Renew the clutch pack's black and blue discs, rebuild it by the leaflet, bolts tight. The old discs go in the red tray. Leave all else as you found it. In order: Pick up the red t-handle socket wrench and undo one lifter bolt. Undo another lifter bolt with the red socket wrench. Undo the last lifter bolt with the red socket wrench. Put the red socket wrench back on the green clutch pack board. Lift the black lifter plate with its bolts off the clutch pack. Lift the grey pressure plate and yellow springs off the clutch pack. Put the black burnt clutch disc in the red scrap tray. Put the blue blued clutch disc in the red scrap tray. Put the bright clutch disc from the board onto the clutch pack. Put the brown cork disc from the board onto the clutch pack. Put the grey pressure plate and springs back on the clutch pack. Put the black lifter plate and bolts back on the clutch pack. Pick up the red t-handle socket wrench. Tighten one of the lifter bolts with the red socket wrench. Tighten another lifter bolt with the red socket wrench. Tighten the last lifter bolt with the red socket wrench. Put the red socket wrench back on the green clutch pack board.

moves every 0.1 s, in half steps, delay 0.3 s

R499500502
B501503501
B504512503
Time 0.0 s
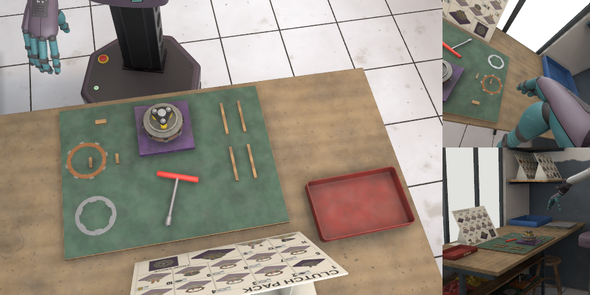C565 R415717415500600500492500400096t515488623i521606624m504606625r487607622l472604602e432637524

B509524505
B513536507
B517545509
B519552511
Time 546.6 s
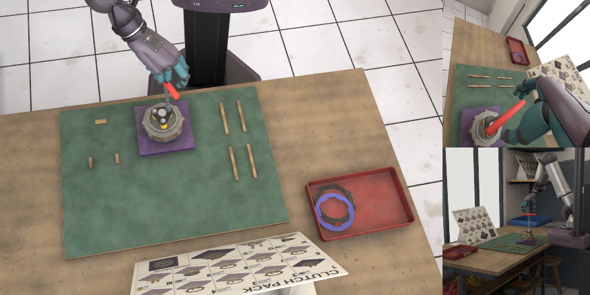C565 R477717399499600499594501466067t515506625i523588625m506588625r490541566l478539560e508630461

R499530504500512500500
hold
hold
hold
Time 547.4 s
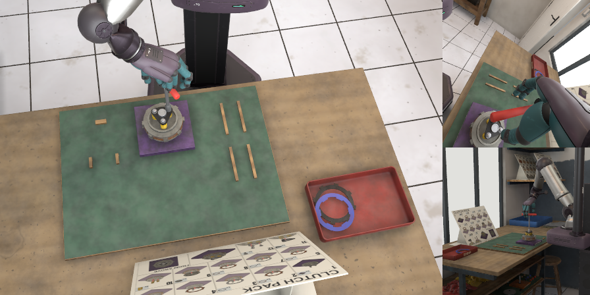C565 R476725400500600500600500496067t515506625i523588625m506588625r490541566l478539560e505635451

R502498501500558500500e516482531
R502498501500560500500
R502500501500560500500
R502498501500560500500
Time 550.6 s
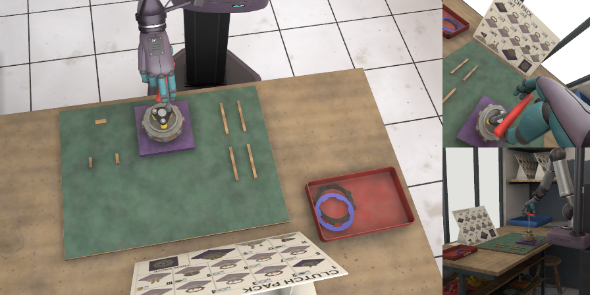C565 R477725399501600500517500401068t518505625i523588625m505589625r490541566l478539560e513623482

R499470502499456502500t507502500e493504484
R499446502499458502500t504501500e492498501
R500432503500466500500
R499434504500474500500t501501500m501501501
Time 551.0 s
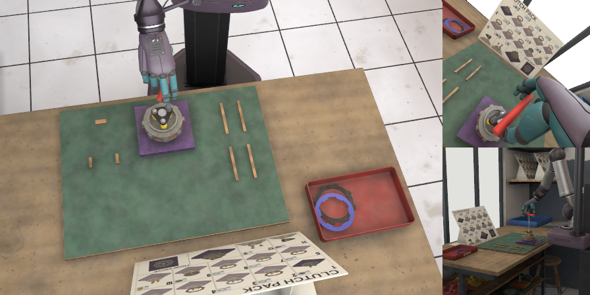C565 R477725399500600500526500403066t521506624i523588625m504587625r490541566l478539560e513623480

R499454504t492499500m502502501
Rt491499500
Rt492498500m502501500
Rt496499500m501501500
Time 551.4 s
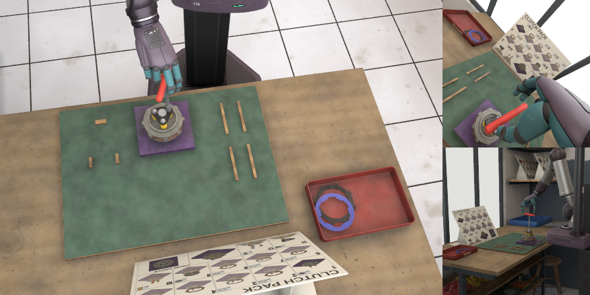C565 R478716399500600499546500411065t525507624i523588625m504586625r490541566l478539560e511622481

R499498502
hold
Rt500499500i500501500m500499500
Rt500496500i498506500m499487496
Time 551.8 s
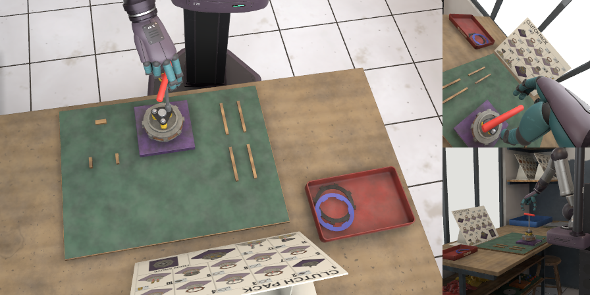C565 R478713399500600500548500412067t515505624i523588625m506588625r490541566l478539560e511622483

Rt500490500i495508500m498466480
Rt500488500i494514499m499460462
Rt500488499i494509499m501471459
Rt500492498i496505499
Ri498503499
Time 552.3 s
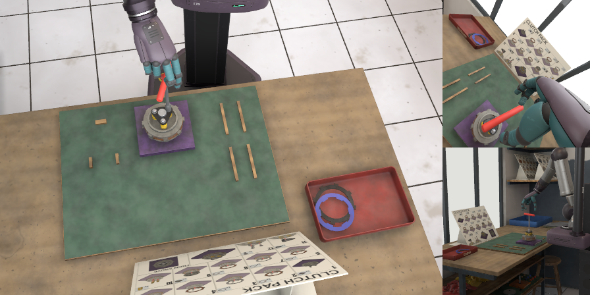C565 R477713399500600500548500412065t515496625i519598625m505555606r490541566l478539560e511622483

Rm501499494
Rm500500495
hold
R490500502504502493500t500514502i500493502
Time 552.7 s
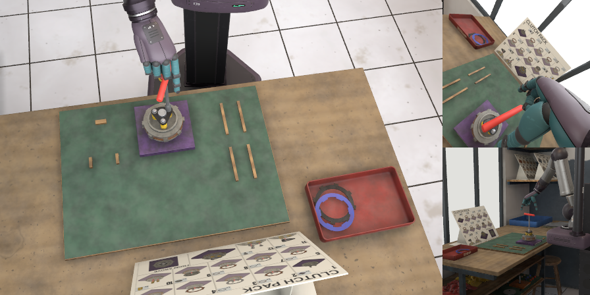C565 R477713399500600500548500412070t515489623i515604624m506543579r490541566l478539560e511622483

R464500506512512473500t500517499i500489502
R437502510520524451500t500516496i500487501
R420508511524534431500t500512489i500488495
R419516513524536418500t501511485i500490491
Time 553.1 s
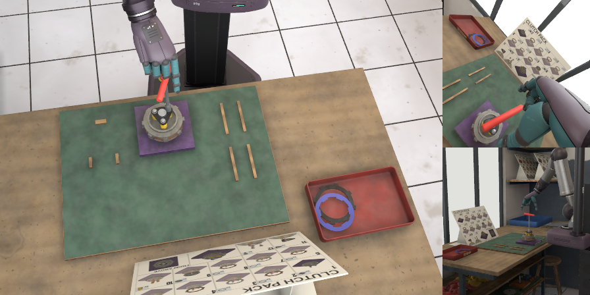C565 R477713399502600501548500412062t515495624i515602625m506544574r490541566l478539560e511622482

R426526514518538410500t501511487i500488482e401572360
R439534514512538408500t502513492i501490486e386576381
R452542514507538407500t501510497i501490492e378574408
R463548513505538407500i502490498e361562448
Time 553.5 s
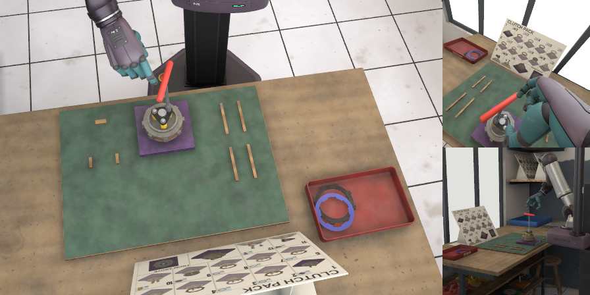C565 R467714401539592510531497405035t516513611i515584619m506544574r490541566l478539560e506629462

R471554512505538407500t500501500i500499500e344552487
R480556512502540408500t499500499i500498499m500500499r500500499l500500499e338548516
R489556509501540409500t500501500i500495500m501500500r499500500l501500500e341552528
R505556507500536416500t500502500i500495500e357556534
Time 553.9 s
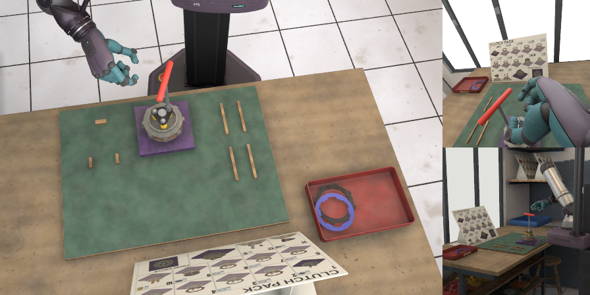C565 R461720402580559501507492401017t517525606i517571608m506544574r490541566l478539560e487640445

R526548501500528435500t501503500i501495500m500500501r500500501e394548526
R544540495500518456500t500501500i500499500
R556528489501510477500t501504499i501496499m500500498r500500498l500500498
R556522489t500501500i499500500m500500499r500499500l500499500
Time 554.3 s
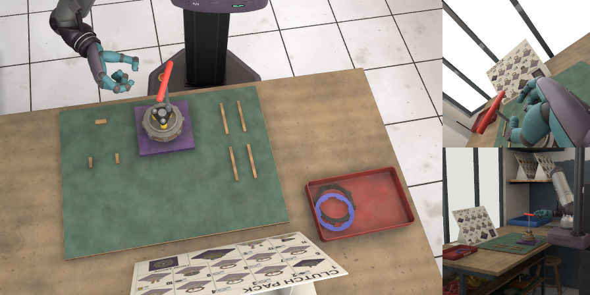C565 R460728402597514482482496402015t517526606i517567608m507544574r490540566l479539560e461649448

R539512494t500502499i500496499r500500499l500500499
Rt500499501i500501501m500500501r500500501l500500501
R507500501t500500501
hold
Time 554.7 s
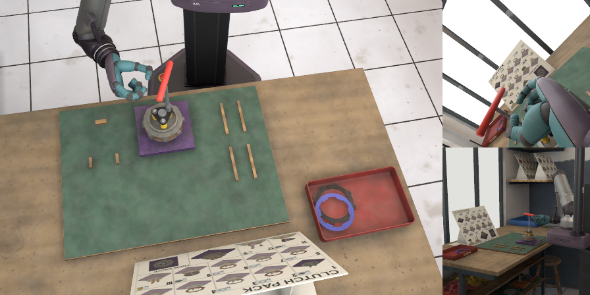C565 R468732400597499476476500403010t517529606i518565607m506543573r490540565l479539559e454654449

hold
R514500499
R525500495
R535500493
R539500491
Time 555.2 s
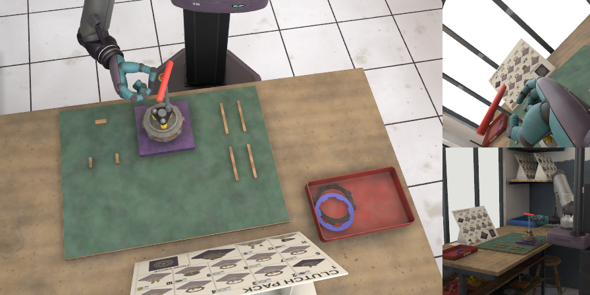C565 R470733400597500476476500403011t517529607i518566608m506543574r490540566l479539560e454654448

R539498491
R536498491
R526500493
hold
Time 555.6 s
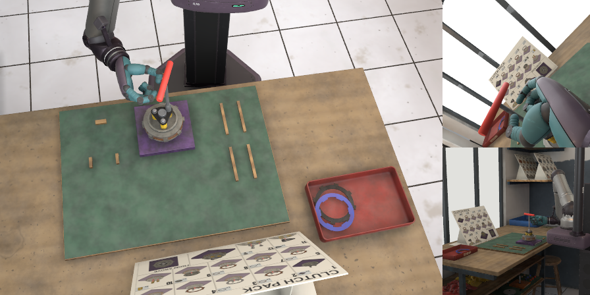C565 R474733399597500476476500403011t517529607i518566608m506543574r490540566l479539560e456653447

hold
hold
hold
R500498503
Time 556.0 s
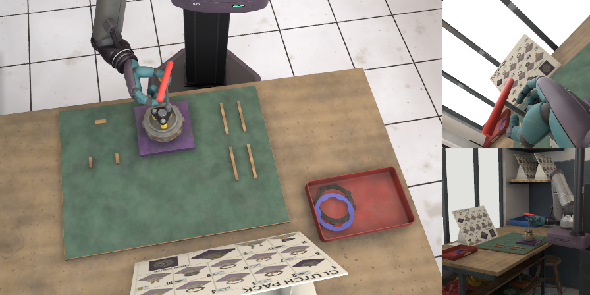C565 R479733397597500476476500403011t517529607i518566608m506543574r490540566l479539560e458652447

Rt500505500i500495500
hold
R500498503i500495500
Ri501495500
Ri501495500
Rt500501500i501494500
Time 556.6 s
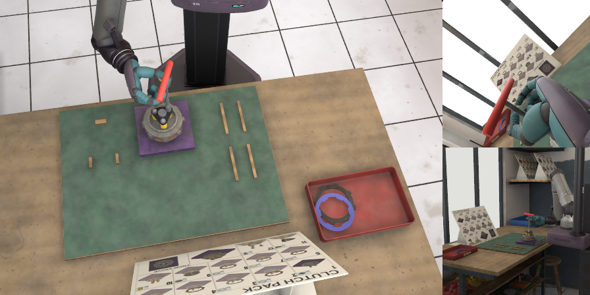C565 R479733397597500476476500403005t517533607i518562608m506543574r490540566l479539560e458652447

Rt500503500i500495500
Rt500500499i500494499
Rt500501498i500498498
Rt501503497i501497497m500500497r500500497l500500497
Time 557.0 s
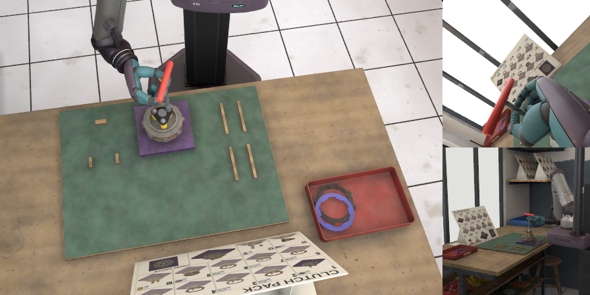C565 R479733397597500476476500403001t517534607i519556609m506543574r490540566l479539560e458652447

Rl501500497
Rt501504498i501496498m500500497r500500497
Rt500504499m500500497r500500497l501501497
Rm500500497
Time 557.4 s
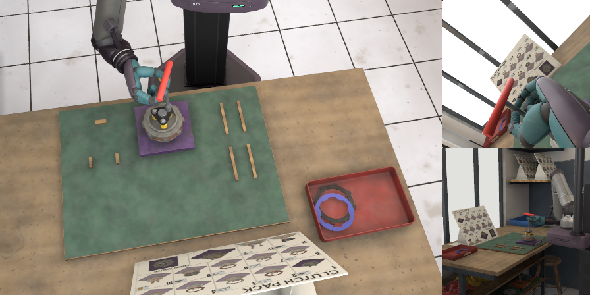C565 R479733397597500476476500403000t518535606i519555608m507544572r490540564l479539558e458652447

Rm500500497r500500497
Rm500500497r500500497l500500498
hold
Rm500500497r500501498l500501498
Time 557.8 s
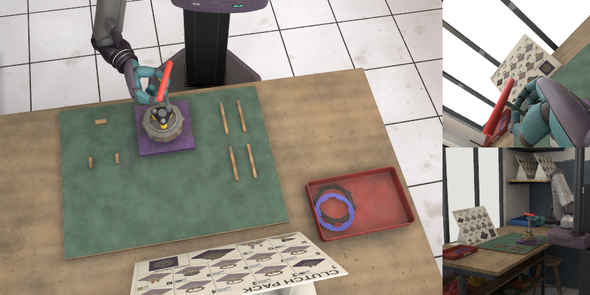C565 R479733397597500476476500403000t517535606i519554608m507544568r490540561l479540555e458652447

hold
R500494503
R500488503m500501500r499501499
R500478503
R500466503
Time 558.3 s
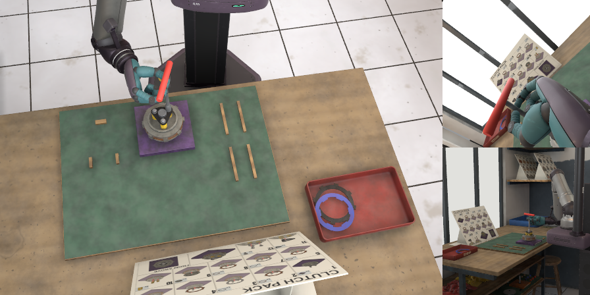C565 R479733397597500476476500403000t517535606i519555608m507544565r490541558l479541552e458652447

R502466501
R502476501
hold
hold
